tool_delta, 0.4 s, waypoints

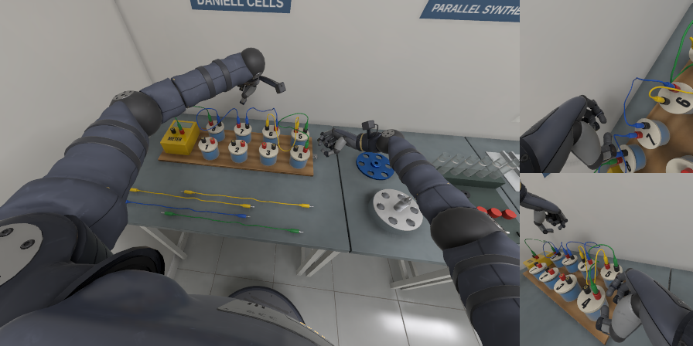R 221 529 507, -74 66 -10, -14 -1 99, 9, tips 18 30 106, 18 64 107, 7 44 74, -10 41 66, -21 39 59. L -58 424 664, -40 91 12, -28 0 -96, 9, tips 17 -30 106, 18 -64 108, 7 -44 75, -10 -40 66, -21 -40 59. Base. Camera 645, 0 80 60, 100 0 0

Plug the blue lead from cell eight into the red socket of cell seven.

R500500500500500500501i500501500m500500500l500500500 L514497525519462528501t500500500i500501500m500500500r500500500l500500500 B500500500
